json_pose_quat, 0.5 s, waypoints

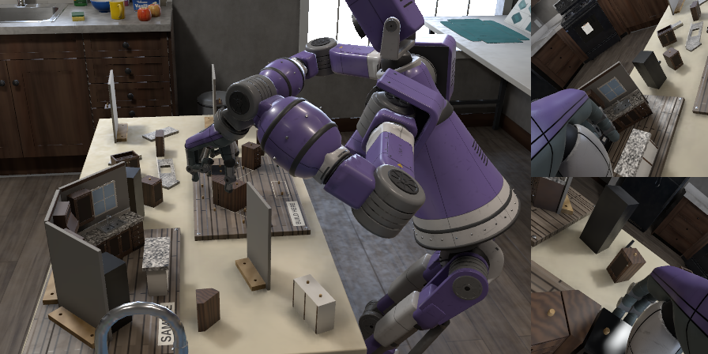R 533 13 83, 0 0 -100, 88 48 0, 51, tips 15 12 124, 23 78 125, 6 78 125, -10 43 56. L 347 433 281, 0 0 -100, -98 20 0, 44, tips 15 -6 124, 15 -87 126, 6 -44 74, -10 -40 66. Base. Camera -148 1413 831, 33 -83 -44, -93 -37 1
{"right": {"position": [0.533, 0.013, 0.083], "rotation": [0.001, 0.510, 0.860, -0.002], "gripper": 0.051, "thumb": [0.015, 0.012, 0.124], "index": [0.023, 0.078, 0.125], "middle": [0.006, 0.078, 0.125], "ring": [-0.010, 0.043, 0.056]}, "left": {"position": [0.347, 0.433, 0.281], "rotation": [0.001, -0.631, 0.776, 0.000], "gripper": 0.044, "thumb": [0.015, -0.006, 0.124], "index": [0.015, -0.087, 0.126], "middle": [0.006, -0.044, 0.074], "ring": [-0.010, -0.040, 0.066]}, "base": [0.000, 0.000, 0.000]}

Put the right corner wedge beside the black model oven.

{"right": {"position": [0.517, -0.025, 0.130], "rotation": [0.003, 0.520, 0.854, -0.001], "gripper": 0.064, "thumb": [0.015, 0.007, 0.124], "index": [0.023, 0.086, 0.125], "middle": [0.006, 0.086, 0.125], "ring": [-0.010, 0.041, 0.066]}, "left": {"position": [0.342, 0.472, 0.212], "rotation": [-0.001, -0.487, 0.873, 0.000]}}
